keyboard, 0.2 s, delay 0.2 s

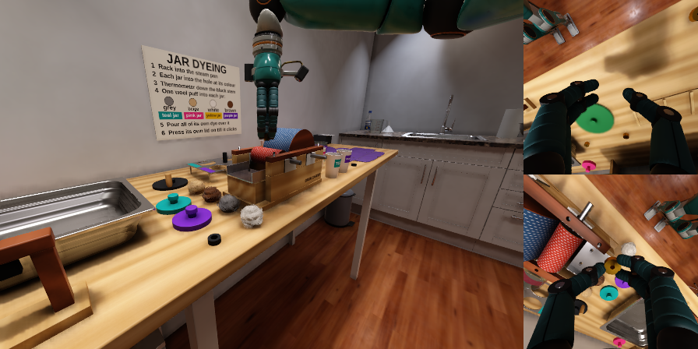R 10 32 425, -1 100 -3, 2 -3 -100, 13, tips 0 -15 144, 12 16 146, -12 14 146. L -580 73 -194, 8 100 4, -94 9 -32, 34, tips 0 26 146, 12 -25 146, -12 -25 147. Base. Head -46 17. Camera 1082, 0 30 96, 100 0 0

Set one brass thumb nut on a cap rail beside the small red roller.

R> d4 f10 w5 q4 x13
